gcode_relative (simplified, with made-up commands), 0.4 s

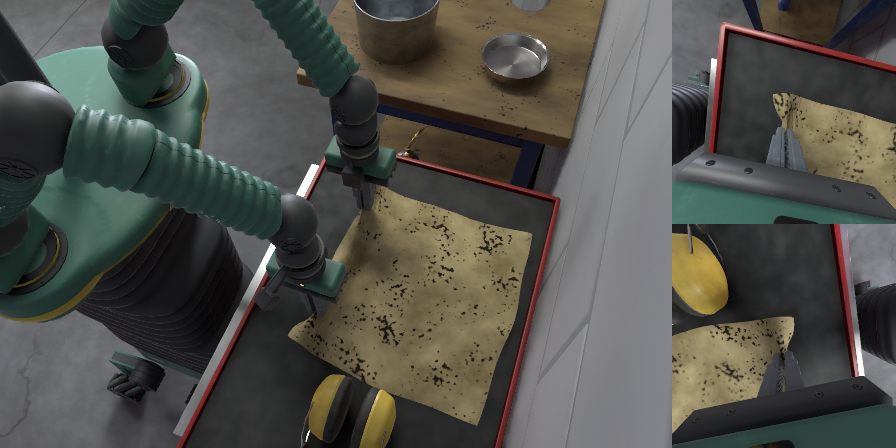R 493 -69 1002, 4 0 -100, -100 2 -4, 7. L 496 153 1003, 4 0 -100, 100 -2 4, 3. Base. Camera 722 -391 1884, -25 46 -85, 93 37 -7

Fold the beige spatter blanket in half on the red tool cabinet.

T1 G91 G1 X45.9 Y-1.7 Z63.8 A-0.1 B-5.6 C0.0 S5.9
T2 G91 G1 X47.3 Y-1.0 Z64.9 A0.1 B-5.6 C0.0 S5.2
